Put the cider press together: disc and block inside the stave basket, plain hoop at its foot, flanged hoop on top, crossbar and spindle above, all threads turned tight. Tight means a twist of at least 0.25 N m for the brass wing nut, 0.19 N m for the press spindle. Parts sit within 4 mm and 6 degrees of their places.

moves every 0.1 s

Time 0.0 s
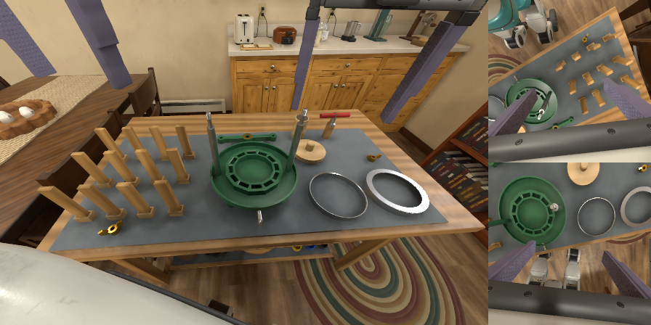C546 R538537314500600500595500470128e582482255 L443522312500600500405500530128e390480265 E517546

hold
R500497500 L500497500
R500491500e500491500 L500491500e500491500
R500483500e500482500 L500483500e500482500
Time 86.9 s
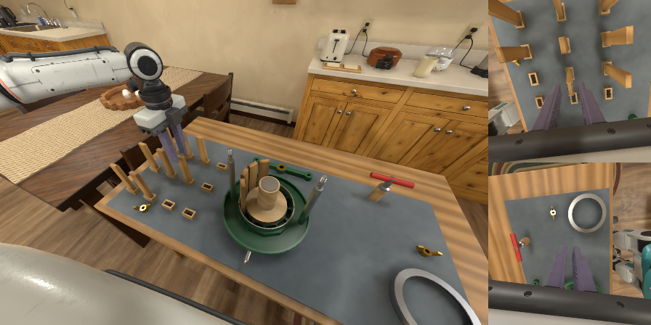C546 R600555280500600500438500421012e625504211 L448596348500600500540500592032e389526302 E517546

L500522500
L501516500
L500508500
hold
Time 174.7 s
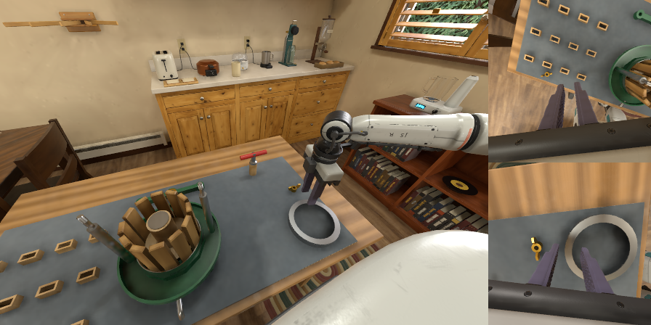C541 R553618339500600500511500401042e616535300 L389557261500600500564500576019e374514191 E472541

R499508500
R499515501 L501500500
R500519500e498505504
R500520500e498508503 Le501497498
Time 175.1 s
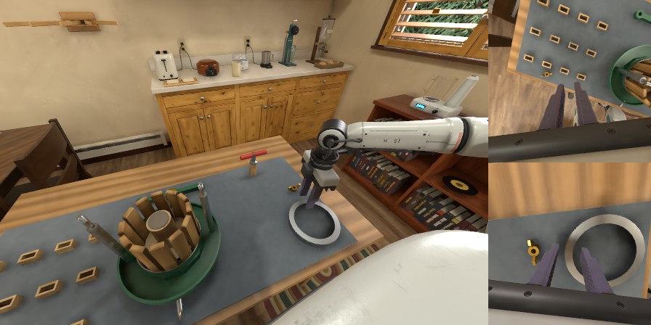C541 R553624339500600500511500401042e615536302 L390557261500600500564500576019e374514191 E472541

R500517500
R500512500 L500500500
R500506500
hold
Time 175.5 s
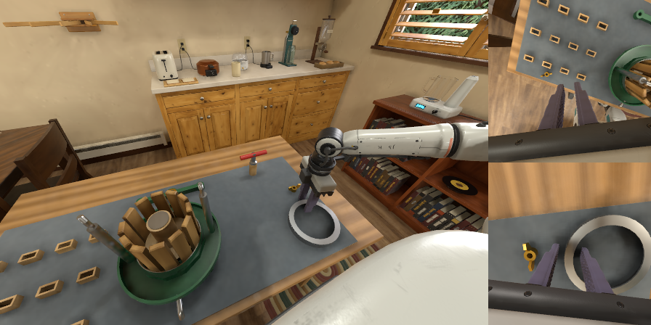C541 R553629339500600500511500401042e614537303 L389557261500600500565500576019e374514191 E472541

hold
R500500500500500500460
R500500500500500500460
R500500500500500500460
R500500500500500500466
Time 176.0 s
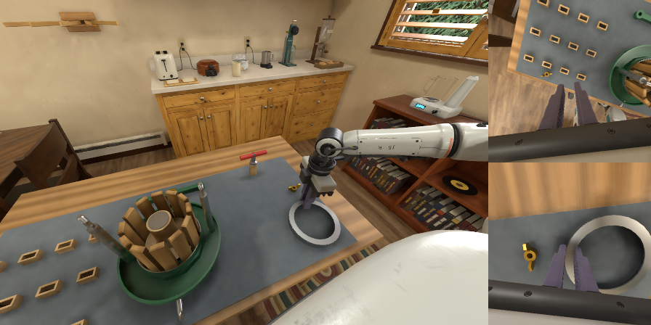C541 R553629339500600500511500401016e614537303 L389557261500600500564500576019e374514191 E472541

hold
hold
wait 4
R500491500
R500480500500501500500
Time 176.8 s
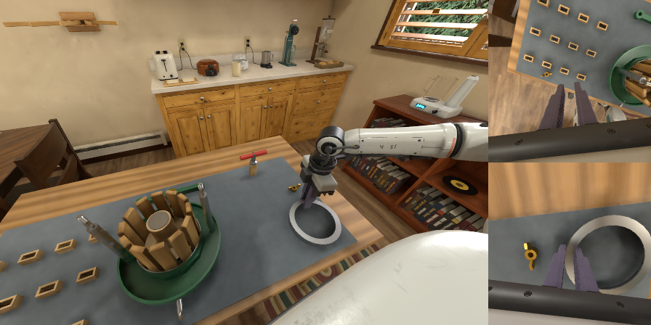C541 R553627339500600501511501401016e614537302 L389557261500600500564500576019e374514191 E472541

R498469499
R496461499499502500500
R492454498499503500500
R487451497499503499500
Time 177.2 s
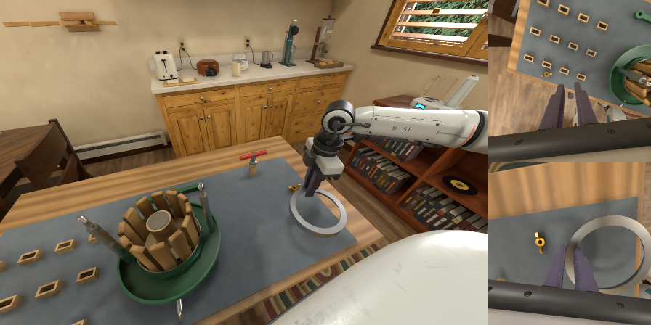C541 R550609339500600501507501400016e616536300 L389557261500600500564500576019e374514191 E472541

R482451496499502499500
R477452495499502500500
R472455493500503500500e482478516
R468458492500503500500
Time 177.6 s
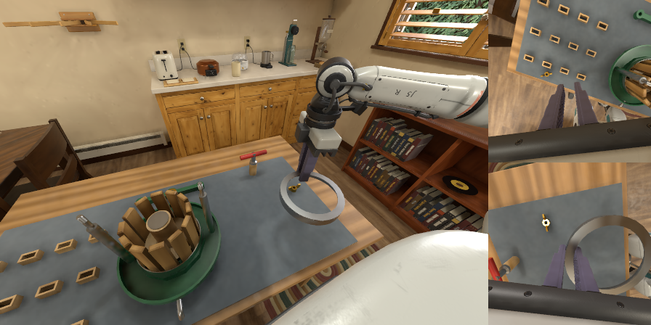C541 R540588336500600501503501400016e610529306 L389557261500600500564500576019e374513191 E472541

R464461492499502500500
R460465492499502500500
R458469491499503500500
R456471490500503501500
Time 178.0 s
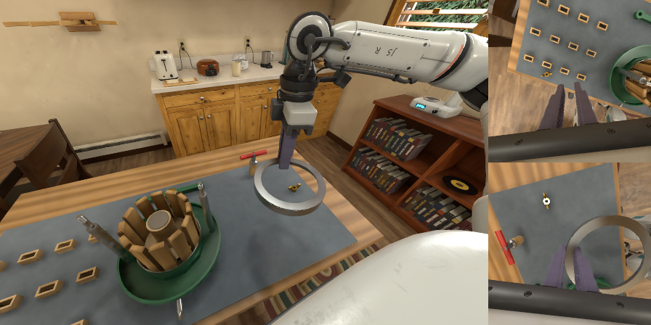C541 R522573333501600500499500400016e596517315 L389557261500600500564500576019e374513191 E472541

R454474489500502501500e460474513
R453476489499502501500e458474510
R453479489499503500500e456477508
R452481489500503500500e455481506
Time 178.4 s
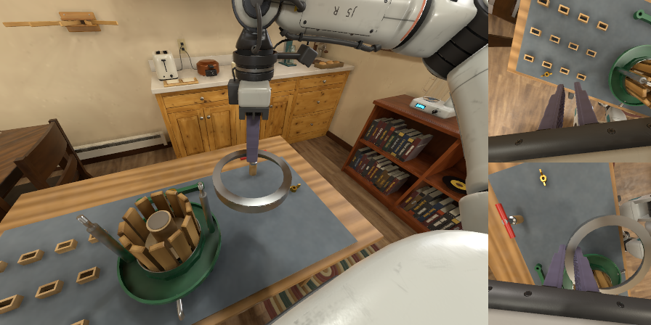C541 R501564328501600500495500400016e577507320 L389557261500600500564500576019e374514191 E472541

R450483489500502501500e454483503
R450485489499502501500e453485500
R450487489499502501500
R449491488500502501500
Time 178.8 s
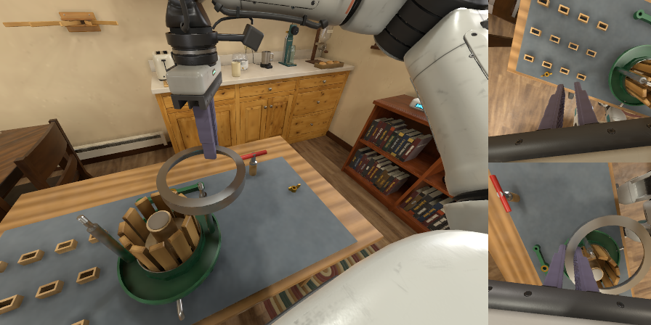C541 R478558323501600500491500400016e555500320 L389557261500600500564500576019e374514191 E472541

R449498488500503501500
R450506489500503501500
R457520491500502501500
R467531493500502500500
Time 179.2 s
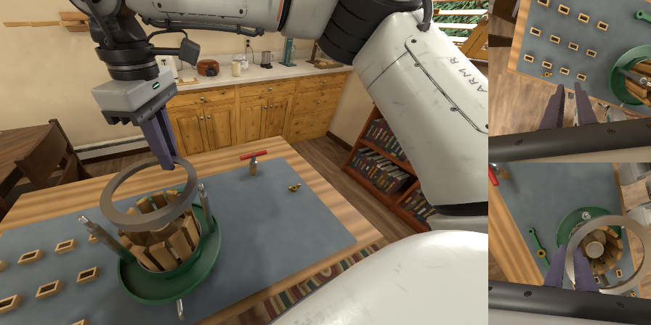C541 R460561319500600501487501401016e535500318 L390557261500600500564500576019e374514191 E472541

R480536496499502500500
R491534499499502501500e493513504
R498528500e501510505
R500519500e501508504
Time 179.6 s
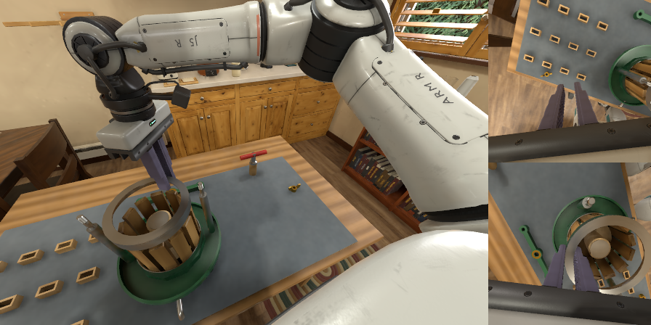C541 R454577318500600501485501401016e529506318 L389557261500600500564500576019e374514191 E472541

R500510500e500504502
hold
hold
hold
R501500499498500501500
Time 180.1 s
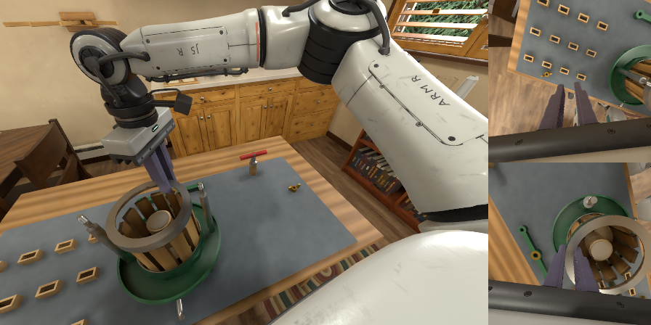C541 R454579318500600501485501401016e529507319 L389557261500600500564500576019e374513191 E472541

R501502499
R501503499498500501500
R500504500
R500504500
